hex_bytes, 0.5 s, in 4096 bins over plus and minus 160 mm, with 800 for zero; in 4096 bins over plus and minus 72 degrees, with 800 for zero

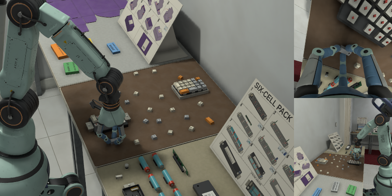R -114 1184 1309, 1 100 -1, 93 0 37, 16, tips 0 -16 146, 14 8 146, -14 8 146. Base. Camera 1199, 0 61 80, 100 -1 0

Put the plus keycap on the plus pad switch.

88D807630800800800FDB800800800800800800800800800800800800
